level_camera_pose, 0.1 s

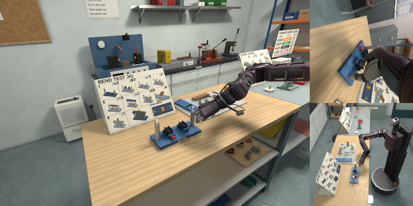R 193 391 603, -27 83 49, -88 -1 -47, 15, tips 13 20 104, 13 59 105, 5 36 62, -8 34 55, -18 33 50. Base. Camera 472, -3 43 90, 100 6 0
R548598401473583549412499453015t500500500i500500500m500500500r500500500l500500500 B500500500

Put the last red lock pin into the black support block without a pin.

R559598411473584548412500452015r500499500l501500499
